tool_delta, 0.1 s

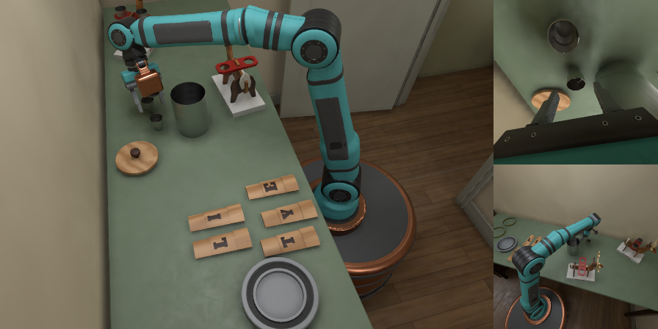R -310 803 884, 19 92 -35, 88 0 47, 65. Camera 894, 0 78 62, 100 0 0

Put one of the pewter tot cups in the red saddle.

R500500514500500500500
